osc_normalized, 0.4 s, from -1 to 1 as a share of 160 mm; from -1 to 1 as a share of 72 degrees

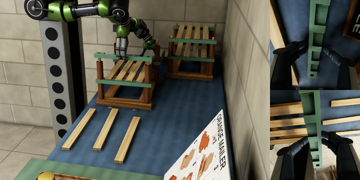R 232 -155 258, -3 -2 -100, -1 -100 2, 28, tips 0 -24 145, 12 22 145, -12 22 146. L 264 428 21, 0 0 -100, 100 -9 0, 43, tips 0 31 145, 12 -30 146, -12 -30 146. Base. Camera 539 -1405 688, -18 89 -43, 98 20 0

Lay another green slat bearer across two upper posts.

[-0.003, -0.004, -0.101, 0.000, 0.000, 0.000, 0.79, 0.000, 0.000, 0.000, 0.000, 0.000, 0.000, 0.000, 0.000, 0.000, 0.002, 0.002, -0.001, 0.000, 0.000, 0.000, 0.32, 0.000, 0.000, 0.000, 0.000, 0.000, 0.000, 0.000, 0.000, 0.000, 0.000, 0.000, 0.000]
